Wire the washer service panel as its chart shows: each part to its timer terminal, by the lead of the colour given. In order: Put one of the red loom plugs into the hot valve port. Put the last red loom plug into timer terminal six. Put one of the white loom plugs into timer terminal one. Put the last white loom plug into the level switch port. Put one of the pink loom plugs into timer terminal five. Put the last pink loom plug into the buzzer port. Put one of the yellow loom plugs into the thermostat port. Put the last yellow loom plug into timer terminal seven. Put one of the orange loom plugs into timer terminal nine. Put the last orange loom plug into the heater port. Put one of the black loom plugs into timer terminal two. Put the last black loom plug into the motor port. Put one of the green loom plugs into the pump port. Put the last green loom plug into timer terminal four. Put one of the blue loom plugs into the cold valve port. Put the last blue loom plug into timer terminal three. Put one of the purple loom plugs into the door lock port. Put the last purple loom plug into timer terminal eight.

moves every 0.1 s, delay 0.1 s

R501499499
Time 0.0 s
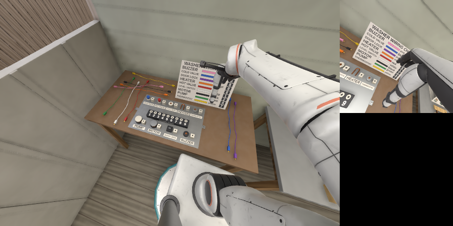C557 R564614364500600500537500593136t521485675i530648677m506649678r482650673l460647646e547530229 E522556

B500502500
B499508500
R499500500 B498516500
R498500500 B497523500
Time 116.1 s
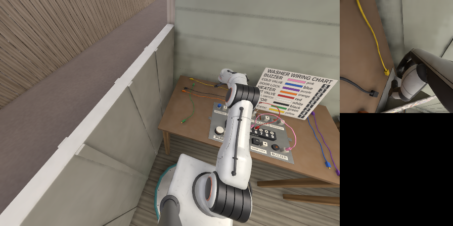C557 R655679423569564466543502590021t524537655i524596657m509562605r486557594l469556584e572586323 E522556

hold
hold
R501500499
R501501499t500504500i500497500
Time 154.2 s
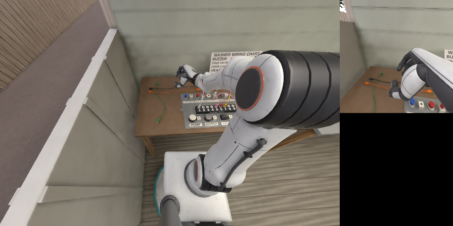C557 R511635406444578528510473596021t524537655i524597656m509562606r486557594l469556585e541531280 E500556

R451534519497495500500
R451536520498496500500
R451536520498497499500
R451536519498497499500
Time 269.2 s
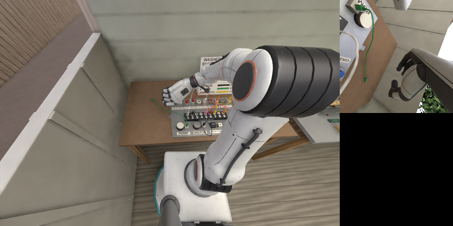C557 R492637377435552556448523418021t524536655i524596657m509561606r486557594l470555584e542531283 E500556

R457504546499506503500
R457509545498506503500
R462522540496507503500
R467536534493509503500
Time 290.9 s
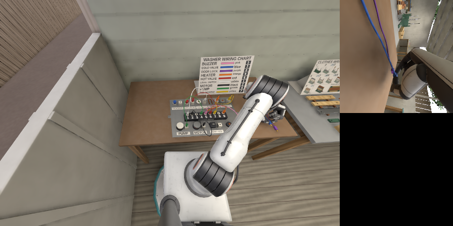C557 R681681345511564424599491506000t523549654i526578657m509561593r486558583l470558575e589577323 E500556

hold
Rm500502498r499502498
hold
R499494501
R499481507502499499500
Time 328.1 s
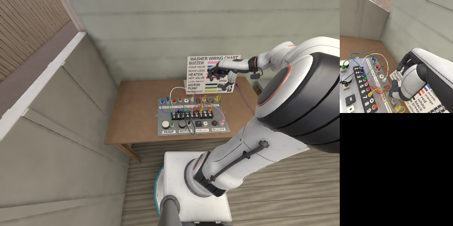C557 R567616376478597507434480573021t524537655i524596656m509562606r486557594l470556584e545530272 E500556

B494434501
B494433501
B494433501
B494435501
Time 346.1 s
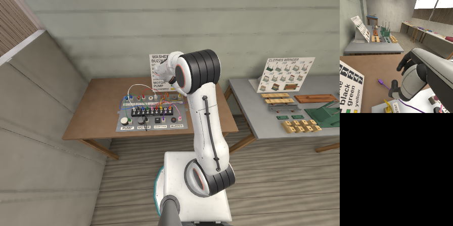C557 R542659402536589530583485446021t524536654i524596656m509561605r486557594l470555585e519550314 E500556

R526533521513522501500
R524533519511519501500
R519532516508513501500
R511528509505506501500
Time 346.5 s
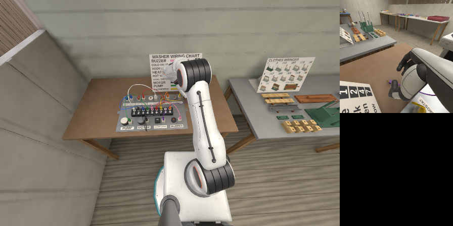C557 R552673410544584532563496422021t524536654i524596656m509561605r486557594l470555585e521565329 E500556

R504522503
R501511500
hold
hold
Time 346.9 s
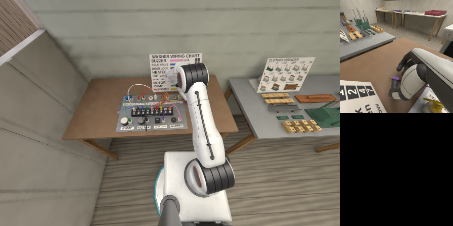C557 R555683413546583533558500419021t524536654i524596656m509561605r486557594l470555585e522572334 E500556

hold
hold
R500505498t500505500i500495500
R500510497500499500500
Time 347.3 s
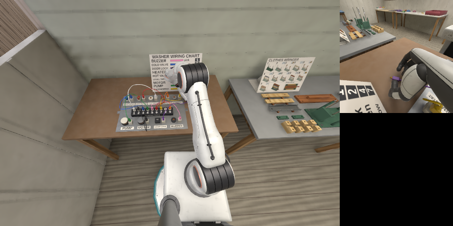C557 R555683413545583533559500419021t524537654i524596656m509561605r486557594l470555585e522571334 E500556

R500513497i500495500
R500512498t500502500i500495500
R500510499i500495500
R500506499t500502500i501495500
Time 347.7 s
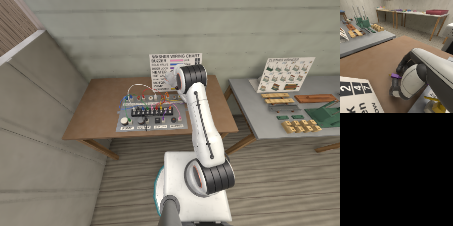C557 R554688412545583533559500419013t524542654i524590657m509561605r486557594l470555585e522574336 E500556

Rt500503500i501495500
Rt500504500i501495500
R501501499t500504500i500495500
Rt499504500i500495500
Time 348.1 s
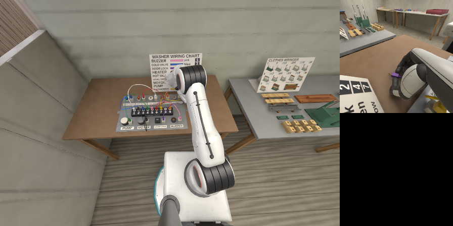C557 R554689412545583534559500420006t525545654i526583657m509561605r486557594l470555585e521574336 E500556

Rt499504500i500495500
Rt499504500i500495500
R501497499t500504498i501495497r500500499l500500499
R501493499t501516493i503485491m500500497r500500496l500501497
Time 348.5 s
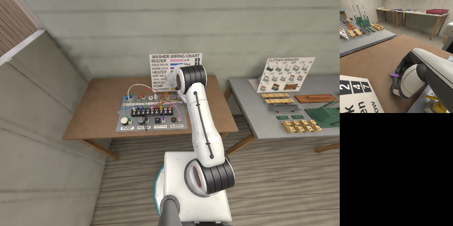C557 R554689412545583534559500420001t525548655i526580657m509561605r486557594l470555585e521574336 E500556

R501485499t503524488i505477486m500500495l501500496
R501480499t503520491i504481489r500500496l501501496
R501486499t502515494i503485492m500500495r500500496l501501496
R501495499t502512495i503488493m500500496r500501496l501501496
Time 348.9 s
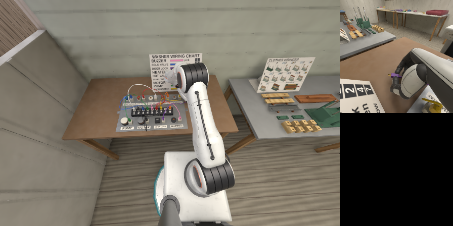C557 R554683412545583534560501420000t524549654i526579657m509561600r486557589l470556580e522571334 E500556

Rm500500496r500501496l501501497
Rm500500496r500501496l500501497
Rm500500496r500501496l500501497
R500497499m500500496r499501496l500501497
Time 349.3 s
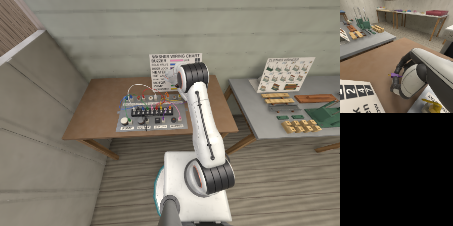C557 R554683412545583533559500420000t525549654i528579657m509562594r486558583l470558575e522571334 E500556

R500489498m500501496r499501497
R499479497500500501500r499502498l500501498
R491472492499502504500t502513494i501486492m500502498
R481469486498504509500t502516492i501484490r500502499
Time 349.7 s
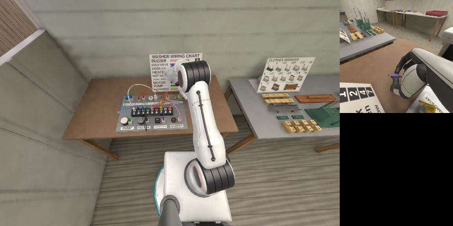C557 R554678412544583534560501420000t525549654i528579657m509563590r486559580l469559573e522568332 E500556

R474466480496507516500t503519491i503481489
R473465477494509521500t503522489i504479487
R474467479494510523500t504524487i505477485
R476471480493510525500t504527485i506474482
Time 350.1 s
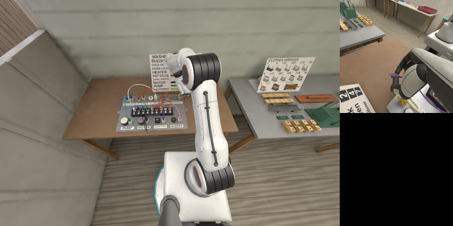C557 R541663403525594524549509413000t524550654i527579657m509564589r486561579l469559572e525557324 E500556

R477477480493509526500
R478481481493508525500
R477485480492508525500
R477489480491507526500
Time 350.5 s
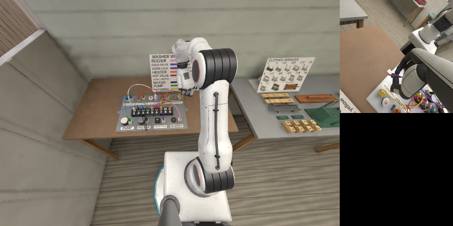C557 R529654394492599513532515407001t524549654i526579657m509564589r486561579l469559572e531550318 E500556

R477493480490507526500
R477497481490507525500
R477501480490507525500
R476503479490507525500
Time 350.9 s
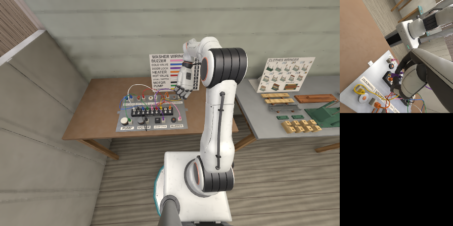C557 R517651386461592504518512402001t524549654i526579657m509564589r486561579l469559572e537549318 E500556

R475505479489507525500
R474506478488507524500
R471508476487507524500
R469512475486507522500
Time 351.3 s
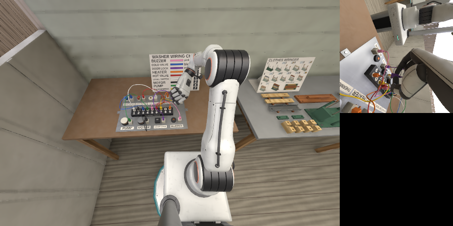C557 R503652375428569496504498400001t524549654i526579657m509564589r486561579l469559572e541552320 E500556

R472525479488504514500
R477536485492500507500
R487538498496499503500
R498531511500501501500
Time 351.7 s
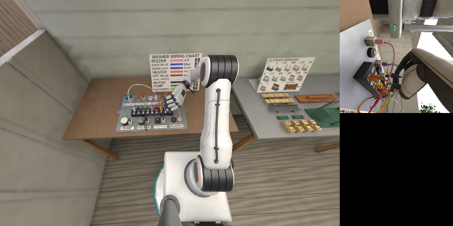C557 R490663367417554489501483401001t524550654i526579657m509564589r486561579l469559572e541560328 E500556

R502519518503502500500
R502507518504502499500
R501501511503501499500
Rt504526486i506475483
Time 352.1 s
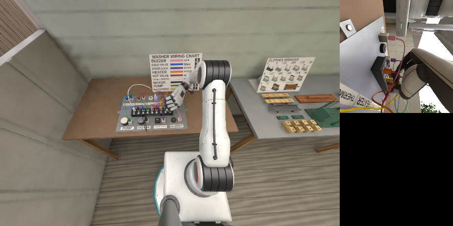C557 R490670375417554492500486401001t524550654i526579657m509564589r486561579l469559572e540568334 E500556

Rt503522489i504478487m500501498r499501498l500501499
R501499499t503518492i504482490m500501497r499501497l500501498
Rt502514494i503486492r500501498
Ri503486492m499500500r500501500l501500500
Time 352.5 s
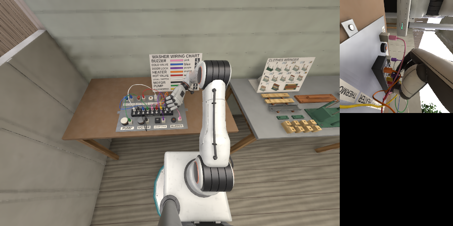C557 R490670375417555493500487401001t524549654i526579657m509565586r485562577l468560570e540568334 E500556

Rm500500502r500500501
hold
hold
Rm500499501l501499501
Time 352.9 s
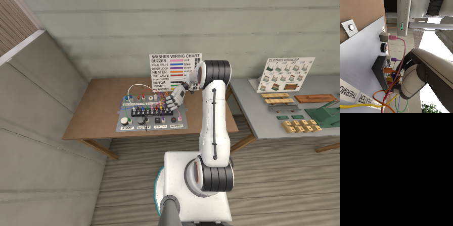C557 R490670375417555493500487401001t524550654i526579657m509564589r486561579l469560571e540568334 E500556

hold
R501500499
R501503500498500500500
R501505500498500499500
R500505500499500499500
R500504499
